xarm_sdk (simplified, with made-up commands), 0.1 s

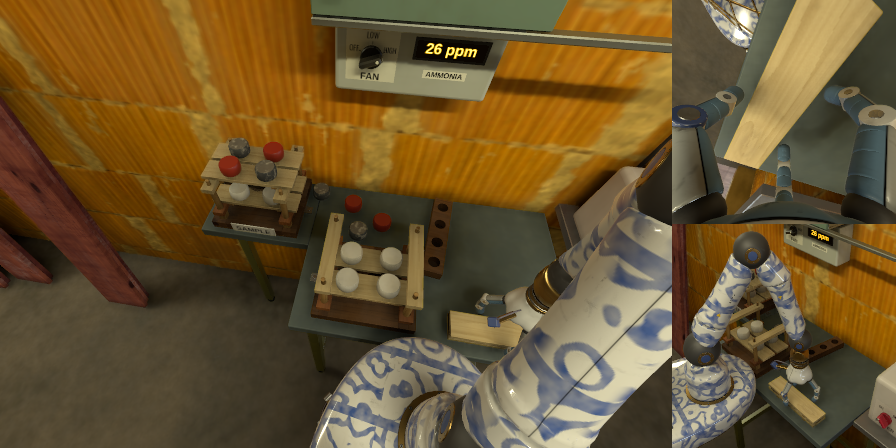R 333 -125 845, -1 0 -100, 99 13 -1, 100, tips 0 -58 147, 50 29 147, -50 29 147. Base. Head 18 55. Camera 9 173 1556, 55 17 -82, 30 -95 0
arm.set_servo_cartesian([333.1, -125.4, 845.3, -179.6, -0.2, 97.5])
arm.set_gripper_position(596)
arm.move_thumb(0.0, -57.8, 146.8)
arm.move_index(50.3, 28.8, 146.5)
arm.move_middle(-49.8, 28.9, 146.5)
base.move(0.0, 0.0, 0.0)
head.move(17.7, 55.0)

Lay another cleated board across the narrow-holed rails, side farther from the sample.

arm.set_servo_cartesian([333.2, -125.4, 840.1, -179.7, -0.1, 97.5])
arm.set_gripper_position(598)
arm.move_thumb(0.0, -58.3, 146.8)
arm.move_index(50.4, 28.9, 146.8)
arm.move_middle(-49.9, 28.9, 146.8)
